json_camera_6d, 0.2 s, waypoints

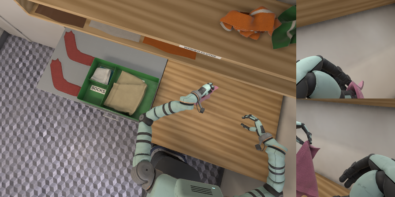R 542 130 975, -56 -18 81, 17 -98 -11, 26, tips 12 20 104, 18 59 105, 3 58 105. L 368 -52 1003, 66 -1 75, -41 83 37, 3, tips 13 -31 105, 18 -48 105, 3 -46 105. Base. Camera 2073, 0 -21 -98
{"right": {"position": [0.542, 0.130, 0.975], "rotation": [-0.813, -0.075, -0.577, 0.167, -0.980, -0.107], "gripper": 0.026, "thumb": [0.012, 0.020, 0.104], "index": [0.018, 0.059, 0.105], "middle": [0.003, 0.058, 0.105]}, "left": {"position": [0.368, -0.052, 1.003], "rotation": [0.631, 0.551, -0.546, -0.412, 0.834, 0.366], "gripper": 0.003, "thumb": [0.013, -0.031, 0.105], "index": [0.018, -0.048, 0.105], "middle": [0.003, -0.046, 0.105]}, "base": [0.000, 0.000, 0.000]}

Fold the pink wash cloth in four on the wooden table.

{"right": {"position": [0.537, 0.118, 0.969], "rotation": [-0.777, -0.105, -0.620, 0.235, -0.963, -0.131], "gripper": 0.026, "thumb": [0.012, 0.020, 0.104], "index": [0.017, 0.058, 0.106], "middle": [0.003, 0.059, 0.105]}, "left": {"position": [0.381, -0.023, 0.992], "rotation": [0.604, 0.507, -0.615, -0.408, 0.860, 0.307], "gripper": 0.000, "thumb": [0.013, -0.033, 0.104], "index": [0.018, -0.047, 0.105], "middle": [0.003, -0.046, 0.105]}, "base": [0.000, 0.000, 0.000]}
